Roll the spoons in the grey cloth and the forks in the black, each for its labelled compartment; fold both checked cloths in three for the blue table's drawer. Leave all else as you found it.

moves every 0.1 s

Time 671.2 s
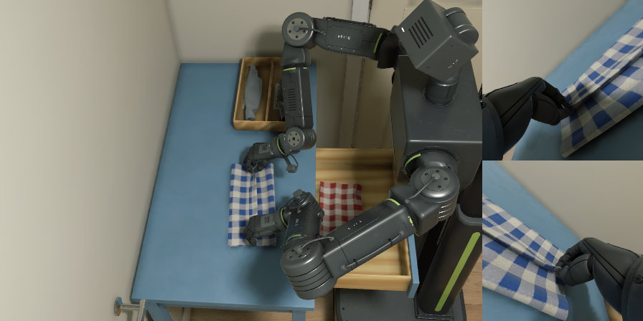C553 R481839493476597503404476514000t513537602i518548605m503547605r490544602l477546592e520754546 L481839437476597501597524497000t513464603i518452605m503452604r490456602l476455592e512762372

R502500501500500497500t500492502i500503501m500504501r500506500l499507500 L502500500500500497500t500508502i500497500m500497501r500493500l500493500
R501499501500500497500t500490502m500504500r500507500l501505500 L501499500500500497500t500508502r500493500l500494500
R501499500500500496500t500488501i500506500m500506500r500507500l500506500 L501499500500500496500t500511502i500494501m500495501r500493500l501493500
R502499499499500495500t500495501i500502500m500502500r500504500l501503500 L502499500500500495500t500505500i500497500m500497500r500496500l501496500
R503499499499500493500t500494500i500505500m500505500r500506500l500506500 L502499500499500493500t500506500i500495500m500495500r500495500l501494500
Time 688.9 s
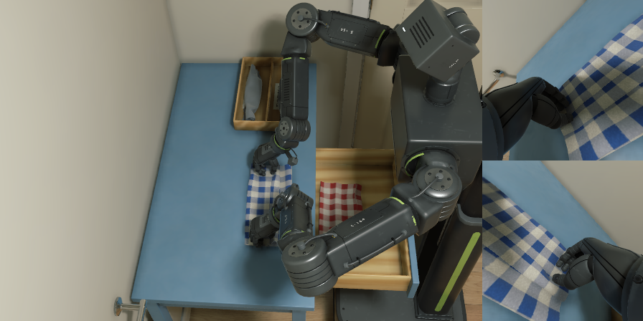C553 R491840491509600499401509507013t512526605i518552605m504552605r489553602l476554592e523751551 L488840437509600500600491495014t513474605i518448605m503447605r489447602l476445592e512756371

Ri500504501r500501500l501501500 Lm500499501
Rt500498500i500506501m499505501r500502500l501502500 Lt500502500i500496501m500497501r500498500l500499500
R501501500500500501500t500499500r500501500 L502501500t500501500r500499500
R502501500t500497500i500508501m499506502r500503500l500503500 Lt500503500i500494501m500495501r500497500l500498500
R503501500t500499500r500501500l500501500 L503501500500500501500t500501500i500496500m500496501r500499500l501500500
R503501501500500501500t500497500i500509500m500506501r500503500l500503500 L503501500t500504500i500493500m500493501r500497500l500497500
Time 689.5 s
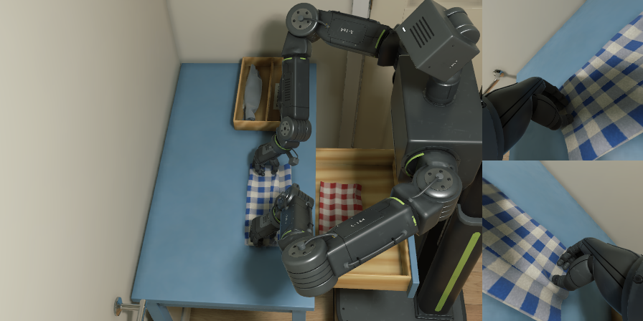C553 R491840491508600499401508507020t512524605i517556606m503556605r489555602l477557592e523751551 L488840437508600500600492495018t513476605i518445605m503445605r489445602l477443592e512756371

R503502501500500502500t500499500i501506500m500504501r500501500l500501500 L504502500500500502500t500501500i500495500m500496501r500499500l500499500
R503502501t500496500i501508500m500507501r500504500l500504500 Lt500504500i500492500m501492501r500496500l500496500
R503502500m500506501 L503501500t500504500i500493500
Ri500506500 Lt500505500m500493501
Ri500504500 Lt500505500m500494501
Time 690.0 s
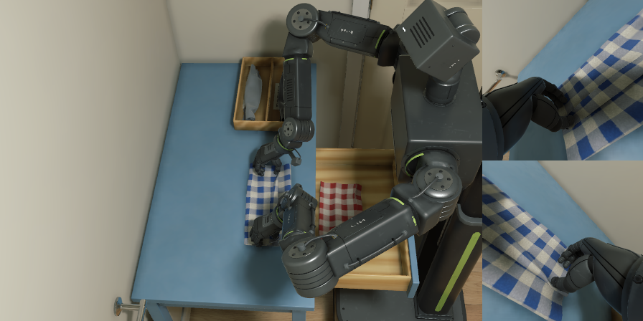C553 R492840491506600499400506507028t512520605i518562605m503560605r489559602l477561592e523752552 L489840437506600500600494495027t513479604i518438605m504440605r489441602l477439592e512756371

hold
Rt501503499i500502500m500502500r500497500l500497500 Lt500497499m500498500r500503500l500502500
Rt501509498i500497500m500499500 Lt501487498i500504500m500502500
Rt501514496i500494499m500497499 Lt502478494i500510498m500506499
R501501501t502519494i500491498m500495499 Lt503473489i500515496m500508498l500501500
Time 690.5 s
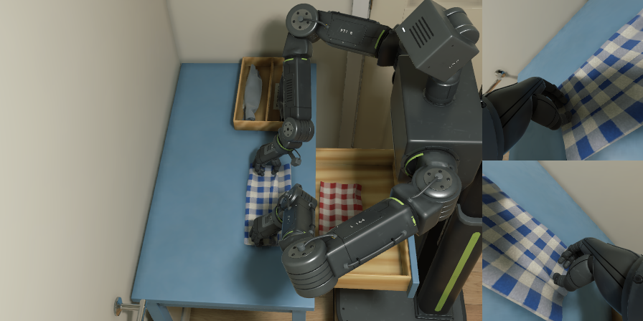C553 R492841491506600499400506507016t513530602i518559604m503558604r489557602l477558592e523752552 L489840437506600500600494495011t514466601i518443604m504443604r489444602l477441592e512756371

Rt501513496i500493499r500499500l500499500 Lt502483493i500511497r500501500l500502500
Rt499487503i500502501m500501501r500503500l500503500 L502500500t498518505i500495502m500497502r500497500l500498500
Ri500505502m500503502l500503500 Lm499494503
R501500500i500506502m500504502 Lm499493503
Ri500505502m500504502 Lm499493502
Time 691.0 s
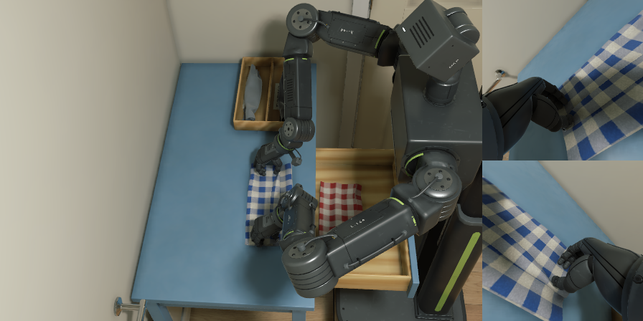C553 R492840491506600499400506507024t513521604i518558605m503558605r489559602l477561592e523752552 L490840437506600500600494495022t513477604i518443605m503443605r489441602l477439592e512756371

Lt500505501i500497501
Ri500504501
Lt500501500
Rm501503501 Lm500495501
Ri500505500
Lm501496502
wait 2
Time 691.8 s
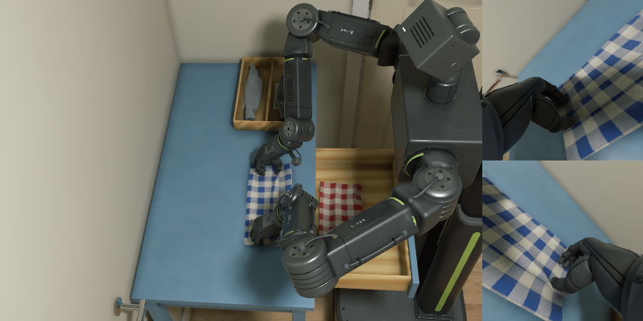C553 R492840491506600499400506507027t512520604i518560605m504559605r489560602l477561592e523752552 L489840437506600500600494495027t513480604i517441606m504440605r489441602l477439592e512756371

Rt500498501i500505501m500505502r500501500l500501500 L500502500500500501500
R501501500500500500500t500497501i500506501m499507502r500502500l500503500 L501502500500500502500m500497501
R502501500m499507501 L501503500500500503500i501498499
R502502500500500501500t500498500i500506500m499507501r500502500 L501503500501500503500t500502500i501496499m500495501r500498500l500498500
R503502500t500498500i500505500m500507501r500502500l500502500
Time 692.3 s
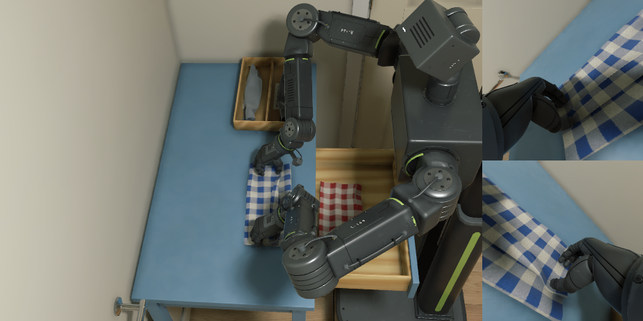C553 R493840491505600499400505507033t512517605i517563606m503563605r489562602l477564592e523752552 L489841437503600500600497495028t513480604i518439605m504441605r489440602l477438592e512757371

Rm500506501 L502502500t500503500i500495500m500493501r500497500l500497500
R503502500500500500500t500498500i500505500m500506501r500502500l500502500 L502502500500500501500t500504500m500493501
R503502501t500497500i500505500m500506501r500503500l500502500 L503502500t500506500i499496500m500491501r500497500l500497500
R503502501500500500500m500506501l500502500 L503502500i499496501m500491502
R503502501t500497500i501504500m500506501r500503500l500502500 L504502499t500507501i500495501m500490502r500497500l500497500
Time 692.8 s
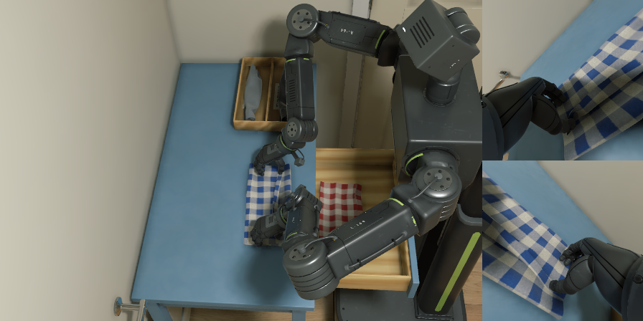C553 R494840491504600500400504507041t512514605i517568606m503567605r489565602l477567592e523753552 L490841437501600500600499495037t513485604i517434605m504436605r489436602l477435592e512758370

Rm500506500l500502500 Lt500506501
R502502500500500500500t501497500i500504500m500507500r500503500l500503500 L503502499i500496500m499490501r500497500l500497500
Lt501500500
Ri500502500 L502502500t500499500
Rm500503501 Lt500497500m500496501r500501500l500501500
Rt500502500r500498500l500498500 Lt500491499i500504500m500502500r500503500l500503500
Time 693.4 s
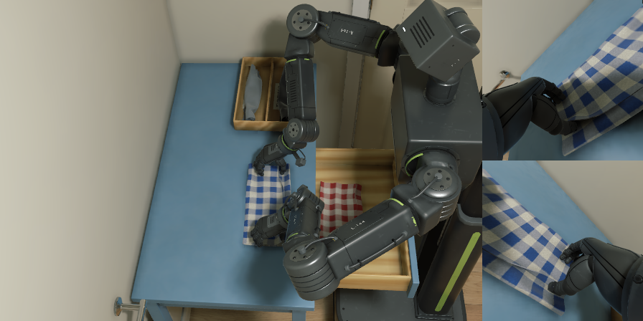C553 R494840491504600500400504507047t513511605i518571605m503571605r489568602l477570592e523753552 L491841437501600500600499495046t513488605i518430605m503430605r489433602l477432592e512758370

Rt500509499i500497500m500499500r500497500 Lt501484497i500509499m500505499
Rt501515498i500493500m500497500l500498500 Lt501481496i500512499m500507499r500503500l500503500
Rt501517497i500491500m500495500l500498500 Lt501489498i500509499r500504500l500503500
Rt500509498r500497500l500497500 Lt500498500m500504501r500505500l500505500
Rt500502500m500496500r500495500l500495500 Lt500503501m500503501r500505500l500505500
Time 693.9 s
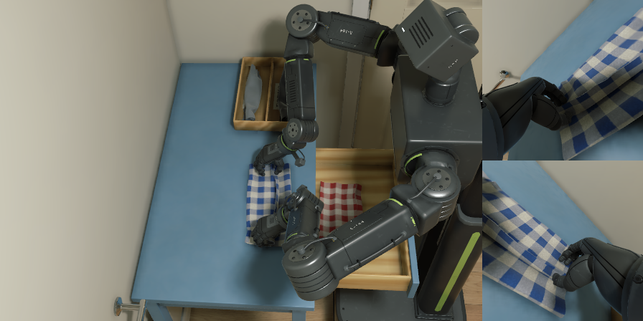C553 R494840491504600500400504507026t514527602i518565606m503566605r489565602l477566592e523753552 L491841437501600500600499495020t514471602i518439604m503438604r489439602l477437592e512758370

Rt499498501m500497500r500494500l500494500 Lt499505501i500501500r500505500l500505500
Rt499497501 L502501500
Rt500497501m500498501r500497500l500497500 Lt500504502i500500501
Rr500498500l500498500 Lt500503501
Rt500498501 Lt500503501
Rm500499500r500498500 Lt500501500m500501501r500501500l500502500
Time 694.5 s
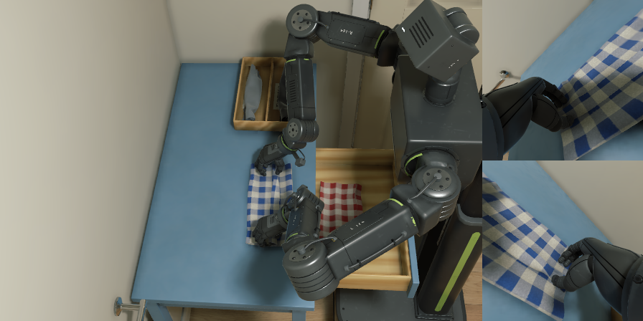C553 R494840491504600500400504507027t513523604i518562605m503563605r489557602l477559592e523753552 L491841437501600500600499495026t513478604i518440605m503440605r489444602l476443592e513758370

Rm500499500l500499500
Rt500499500
Rm500499500l500499500 Lt500501500r500501500
R502501500
R502499500500500500500 L502500500
R503497500500500501500 L503497500500500500500
R503494500500500502500 L503494500500500501500
R505491500500500502500 L504491500500500502500
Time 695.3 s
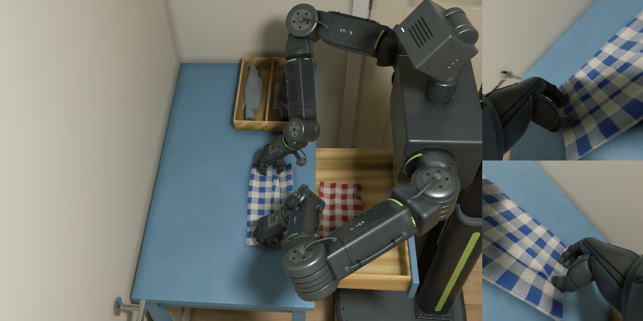C553 R494839491503600500400503507027t513522604i518561605m503562605r489557602l476558592e524753552 L492840437501600500600499495026t513479604i518440605m503440605r489445602l476444592e513758370

R506488499500501503500t500497500i500501500m500501500r500503500l500503500 L505489500t500502501i500498500m500499500r500497500l500497500
R508487499500502503500t500495500r500505500l500505500e499493500 L508487500500500502500t500504501m500498500r500494500l500494500
R511485499501503503500t500494500i500502500r500506500l500506500 L511485500500500503500t500505500i500498500m500497500r500492500l501492500
R513485499501504503500t500498500i500499500m500499500r500502500l500502500 L513484500500500503500t500502500i500501500m500499500r500496500l501496500
R514485499501505502500 L514485500500500503500i500501500m500501500e500494498
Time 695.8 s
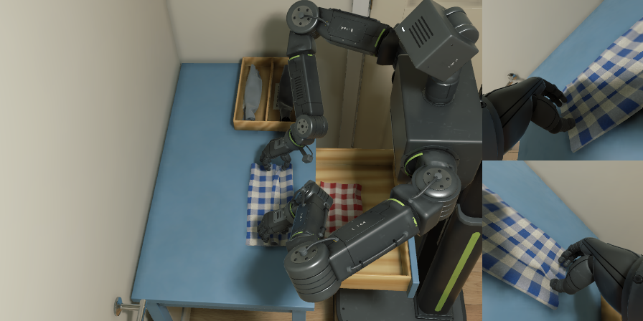C553 R498834491498600500401498511033t513517604i518562605m503562605r489562602l476564592e524750553 L495834437497600500600503495032t513483605i518439605m503438605r489438602l477437592e513756368

R513486499500505502500t500503500i500496500m500497500r500497500l501497500 L514486500500500502500t500498500m500501500r500503500l500502500e500495500
R511489499500504502500t500506499i500497499m500499500e498493496 L512489501500500502500t501491498i500504499m500502499e499495501
R508492499t500500501i500499500r500499500l500499500e497491495 L508492501t500498500i500501500m500501500r500502500
Rt500504500i500497500m500499500r500499500l500499500 L505496500t500493498i500504499m500502499l500501500
R503498500500501500500t501512497i500493499m500496499 Lt501488497i500506499m500504499
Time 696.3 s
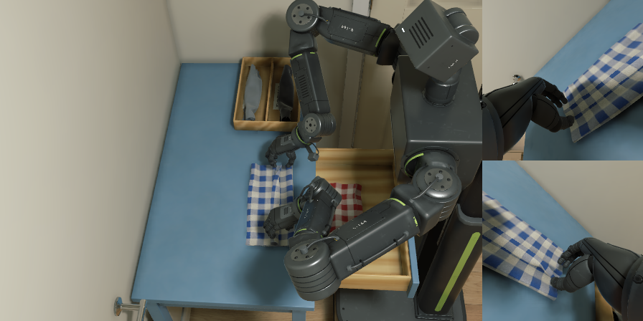C553 R501830490496600500401496515026t513521605i518558605m503560605r489559602l477561592e523748551 L499830437495600500600505495023t513477604i518442605m503441605r489441602l477439592e513755368

Rt500499500i500499500m500498500 Lt500502500i500500501m500501500
Rt500496500i500502500 Li500498501
Lt499509502
hold
R500499500
R499499500 L500500501 B499500500
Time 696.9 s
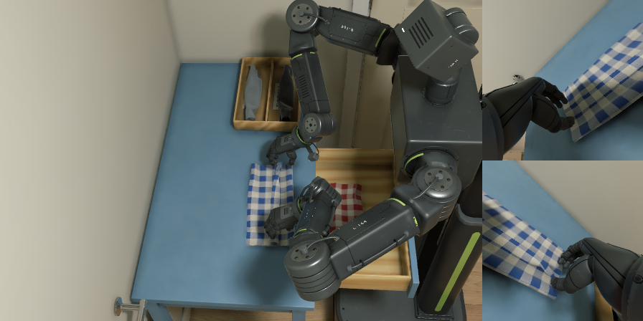C553 R502830491497600500401497516026t513520604i518559605m503559605r489559602l477561592e523748551 L499830437495600500600505495026t513480604i518441606m503441605r489441602l477439592e513755368

R498499500 L499500501 B498500500
R498500500 L498499501 B497500500
R497500500 L497499500 B496500500
R496500500 L495499500 B495500500
R494499501 L494500501 B494500500
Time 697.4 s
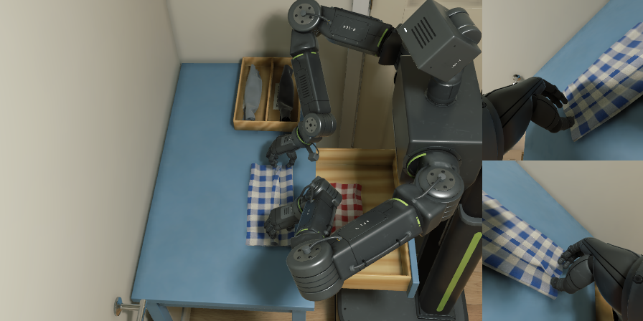C553 R502830490497600500401497516027t513520604i518559605m503559605r489559602l477561592e525747551 L499830437495600500600505495026t513480604i518441606m503441605r489441602l477439592e515754368

R493499501 L493499501 B493500500
R492499501 L492499501 B492500500
R492500501 L491499501 B492500500
R490500501 L490499501 B491499501
R489500502 L488500502 B490499501
